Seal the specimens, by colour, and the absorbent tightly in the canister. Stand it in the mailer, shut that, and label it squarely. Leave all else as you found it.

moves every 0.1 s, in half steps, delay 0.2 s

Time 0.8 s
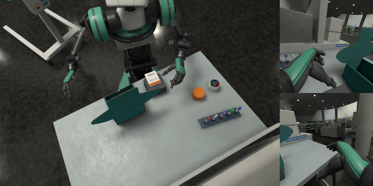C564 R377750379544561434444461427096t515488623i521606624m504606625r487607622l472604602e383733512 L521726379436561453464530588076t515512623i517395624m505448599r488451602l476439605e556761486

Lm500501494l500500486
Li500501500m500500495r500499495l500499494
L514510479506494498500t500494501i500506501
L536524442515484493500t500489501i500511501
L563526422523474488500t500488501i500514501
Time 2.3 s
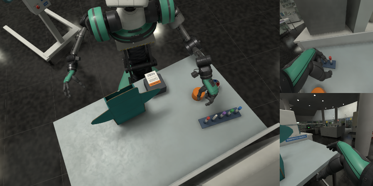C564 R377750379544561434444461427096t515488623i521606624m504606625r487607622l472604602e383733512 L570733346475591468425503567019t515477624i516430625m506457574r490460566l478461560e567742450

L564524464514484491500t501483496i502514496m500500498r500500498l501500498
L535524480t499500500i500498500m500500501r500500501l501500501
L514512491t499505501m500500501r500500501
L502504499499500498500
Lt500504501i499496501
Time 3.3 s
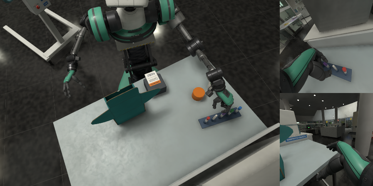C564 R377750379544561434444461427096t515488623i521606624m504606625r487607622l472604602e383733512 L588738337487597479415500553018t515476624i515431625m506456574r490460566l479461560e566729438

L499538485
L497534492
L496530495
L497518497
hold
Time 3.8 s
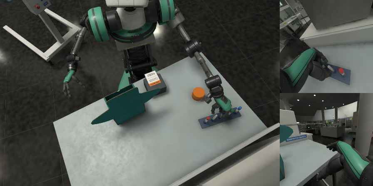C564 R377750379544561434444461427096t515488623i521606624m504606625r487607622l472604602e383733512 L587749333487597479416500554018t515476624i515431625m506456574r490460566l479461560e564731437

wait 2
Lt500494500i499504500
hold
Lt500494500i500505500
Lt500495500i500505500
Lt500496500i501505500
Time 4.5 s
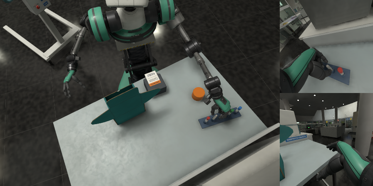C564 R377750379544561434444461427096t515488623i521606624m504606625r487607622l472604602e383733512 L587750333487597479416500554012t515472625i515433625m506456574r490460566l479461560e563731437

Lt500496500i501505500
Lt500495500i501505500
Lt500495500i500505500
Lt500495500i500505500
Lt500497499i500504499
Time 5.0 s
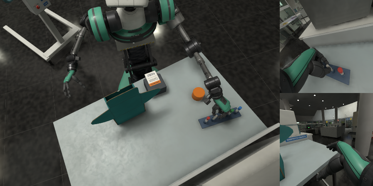C564 R377750379544561434444461427096t515488623i521606624m504606625r487607622l472604602e383733512 L587750333487597479416500554002t515465625i516440626m506456574r490460566l479461560e563731437

Lt501493497i502508497m500500498r500500498l500500498
Lt501488495i502512495m500500497r500500497
L500490500i502511496m500500497r500500497l501500497
L500470500t501488496m500500497r500500497
L500446500t502488496i502511496m500500497r500500497l501500498
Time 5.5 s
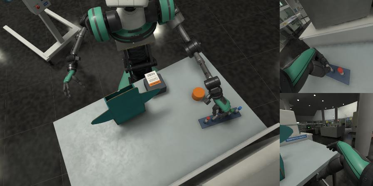C564 R377750379544561434444461427096t515488623i521606624m504606625r487607622l472604602e383733512 L587750333487597479416500554000t515464624i516443625m506456573r490460564l479461558e563731437

L500430500m500500497r500500497l500500498
L508436523
L523460562501504502500m500500497r500500497l500500498
L535484594e550532570
L539490605500506500500m500500497r500499497l500499498
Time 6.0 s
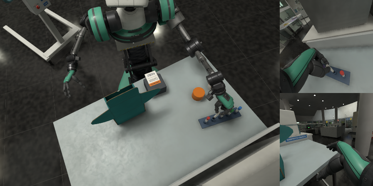C564 R377750379544561434444461427096t515488623i521606624m504606625r487607622l472604602e383733512 L588737334487597479416501554000t514463624i517443625m506456568r490460560l479460555e565727435

L537490606500506500500
L535490604503506501500m500500497l500499498
L536490604503506501500
L536492604502508499500t503488496m500499498r499499499l500499499
L533498592500506500500
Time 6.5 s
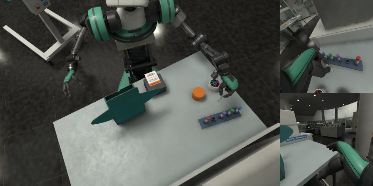C564 R377750379544561434444461427096t515488623i521606624m504606625r487607622l472604602e383733512 L597734360486597479418500557000t514463624i517443625m506456564r490459557l478459552e576735455

L524508568
L515512539r500498499
L506508517
hold
hold
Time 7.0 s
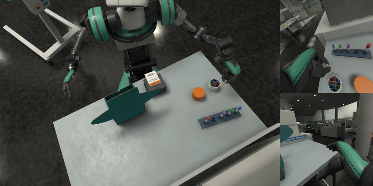C564 R377750379544561434444461427096t515488623i521606624m504606625r487607622l472604602e383733512 L603734380486597480420501560000t515463624i517443625m506455563r490458556l478458551e581739472

hold
L485502520501500497500
L470504537499500496500
L466508545498500494500
L469512540498498494500
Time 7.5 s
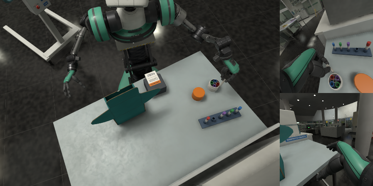C564 R377750379544561434444461427096t515488623i521606624m504606625r487607622l472604602e383733512 L602735383487597480420501560000t515463624i517443625m506455563r490457556l478458551e581740474

L481516525
L494518508
L500518500
L500518500
L500510500
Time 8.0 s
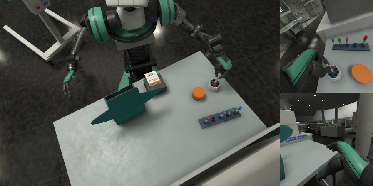C564 R377750379544561434444461427096t515488623i521606624m504606625r487607622l472604602e383733512 L597739389490597479420505559000t515463624i517443625m506455563r490457556l478458551e578745482

hold
hold
L500528500
L500552500
L500556500
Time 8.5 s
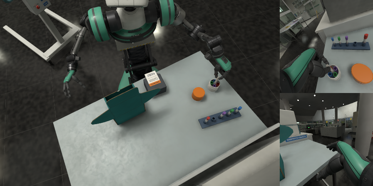C564 R377750379544561434444461427096t515488623i521606624m504606625r487607622l472604602e383733512 L597741389490597479420504559000t515463624i517443625m506455563r490457556l478458551e577745483

L500538500
L500520500
L498506501
hold
hold
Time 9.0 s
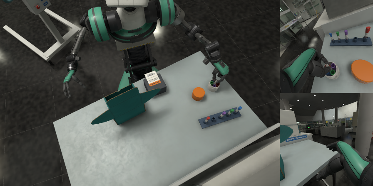C564 R377750379544561434444461427096t515488623i521606624m504606625r487607622l472604602e383733512 L597751389490597479420504559000t515463624i517443625m506455563r490457556l478458551e574749487

Lt503491497i501508497
Lt501497499i500503499
Lt500501500i500499500
Lt500501500i500499500
Lt500502500i500498500
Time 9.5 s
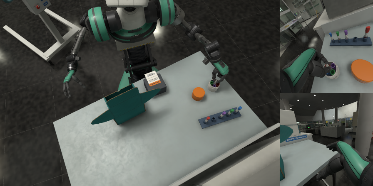C564 R377750379544561434444461427096t515488623i521606624m504606625r487607622l472604602e383733512 L597751389490597479420504559000t515464624i516442625m506455563r490457556l478458551e574749487

Lt500502500i500498500
Lt500505500i500495500m500500502r500501501l500501501
Lt500505500i499495500r500501502l500500503
Lm500501505r500502506l500501503
Lm500502508r500501504l501503504
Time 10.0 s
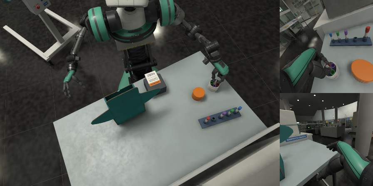C564 R377750379544561434444461427096t515488623i521606624m504606625r487607622l472604602e383733512 L597751389490597479420504559007t515468624i516438626m506455564r490457556l478459552e574749487

L500494500m500500505r500501507l501502505
L500468500m500499504r500501505l500500503
L502444493m500500502r500501503l500499503
L502450455501492502500m500500502r500500502
L501472413501484502500m500500502r500500501
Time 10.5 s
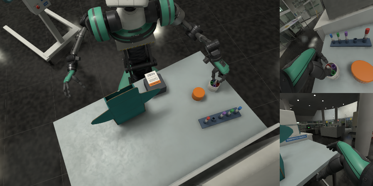C564 R377750379544561434444461427096t515488623i521606624m504606625r487607622l472604602e383733512 L597747389490597479420504559011t515471624i516435626m506456571r490460565l478461558e574748486

L500484391501480502500m500500502l501501501
L500486386501478502500
L500484386499478503500
L499486389499478503500
L499488389499476503500
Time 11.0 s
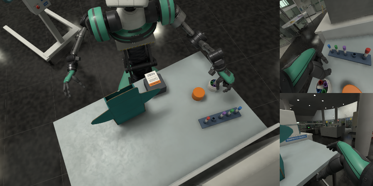C564 R377750379544561434444461427096t515488623i521606624m504606625r487607622l472604602e383733512 L597740366490597479412502547010t515471624i516435626m507456574r490460566l479461560e576741463

L500492391499474503500
L499502414498482501500
L498514444497492499500
L499516473
hold
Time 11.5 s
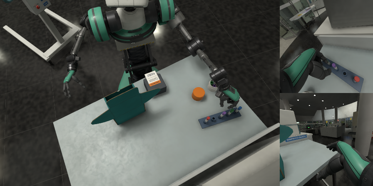C564 R377750378544561434444461427096t515488623i521606624m504606625r487607622l472604602e383733512 L597739340492597477405499530010t515471624i516435626m507456574r490460566l479461560e567728437

hold
hold
L505522496t500503500i499497500
L508542493t500505500i499496500
L506550494
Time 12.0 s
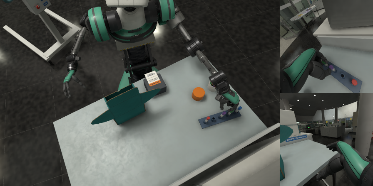C564 R377750379544561434444461427096t515488623i521606624m504606625r487607622l472604602e383733512 L597740338493597476405500530011t515471624i516435626m507456574r490460566l479461560e565727436

L502538493i500498500
L499522496
L499508498
hold
hold
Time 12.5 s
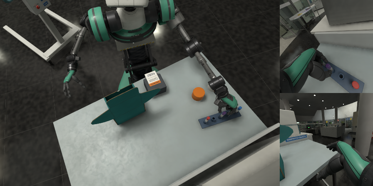C564 R377750379544561434444461427096t515488623i521606624m504606625r487607622l472604602e383733512 L598750337492597476405500530017t515475624i515431626m507456574r490460566l479461560e564730436

Lt500497500i500504500
Lt500495500i500506500
Li500506500
Lt500496500i500506500
Lt500497500i501506500
Lt500497500i501506500
Lt500496500i501506500
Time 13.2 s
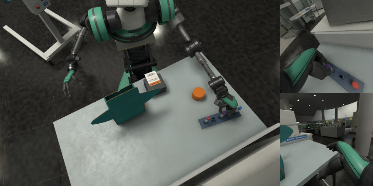C564 R377750379544561434444461427096t515488623i521606624m504606625r487607622l472604602e383733512 L599750336493597476405500530009t515471624i515437626m507456574r490460566l479461560e564730436

Lt500498499i500504498
Lt501493498i501508497m500500498r500500498l500499498
Lt501489496i502511495m500500497r500500497l501500497
L500496500t501488497m500500497r500500497l501500497
L498480501m500500497r500500497l501500497
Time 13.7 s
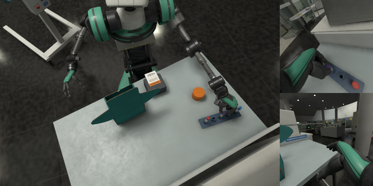C564 R377750379544561434444461427096t515488623i521606624m504606625r487607622l472604602e383733512 L599750336493597476405500530006t515470624i516442625m507456574r490460566l479461559e564730436

L498458501m500500497r500500497
L500438500m500500497r500500497l500500498e509472489
L500428506500502500500m500500497r500500497l500500498e514470491
L500438544500510500500
L499454585500520500500m500500497r500499497l500499498
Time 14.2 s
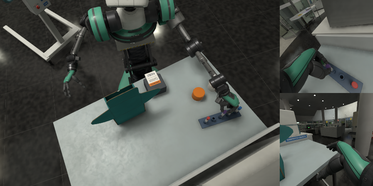C564 R377750379544561434444461427096t515488623i521606624m504606625r487607622l472604602e383733512 L598742336493597476405500530005t515469624i516442625m507456569r490460561l479461555e565727435

L500464609501526502500
L502466613501528502500m500500497l500499498
L499466612503532501500
L498470608503532501500m500499498r499499499l500499499
L500482589501524502500
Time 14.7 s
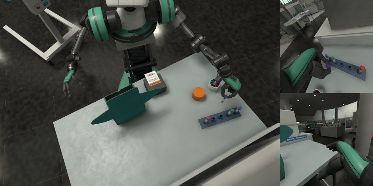C564 R377750379544561434444461427096t515488623i521606624m504606625r487607622l472604602e383733512 L598730357489597477411500545005t515468624i516442625m507456565r490459557l479460552e574733449

L500498563500514500500
L501504534r500498499l500499500
hold
L500500500503500501500
hold
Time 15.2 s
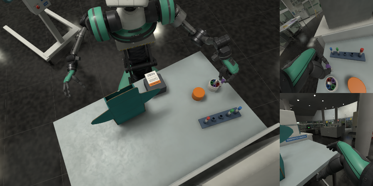C564 R377750379544561434444461427096t515488623i521606624m504606625r487607622l472604602e383733512 L598726376486597479420501560005t515468624i516442625m507455563r490458556l478458551e579738464

hold
L495502523503500503500
L491506543504500505500
L492518545504500505500
L494530534
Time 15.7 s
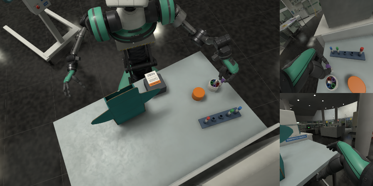C564 R377750379544561434444461427096t515488623i521606624m504606625r487607622l472604602e383733512 L597727378484597481420499560005t515468624i516442625m507455563r490457556l478458551e579738464

L496542518e494520534
L497546505e493518530
L500538500t502489497i501510497
L500524500
L500518500
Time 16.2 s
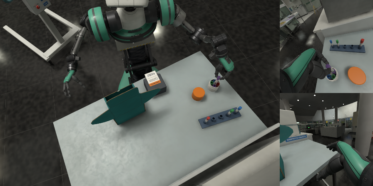C564 R377750379544561434444461427096t515488623i521606624m504606625r487607622l472604602e383733512 L596735385482597482420496560005t515468624i516442625m507455563r490457556l478458551e578743473

L500516500
L500512500
hold
hold
hold
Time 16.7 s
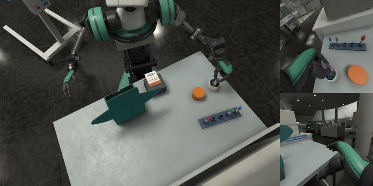C564 R377750379544561434444461427096t515488623i521606624m504606625r487607622l472604602e383733512 L596740385482597482420496560005t516468624i516442625m507455563r490457556l478458551e576745475

L500526500
L500550500
L500556500
L500538500
L498520501
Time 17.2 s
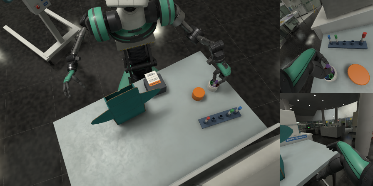C564 R377750379544561434444461427096t515488623i521606624m504606625r487607622l472604602e383733512 L596747385482597483420496560005t516468624i516442625m507455563r490457556l478458551e575747478

hold
L500500500
hold
Lt501492498i502508498
Lt500497499i500503499
Lt500501500i500499500
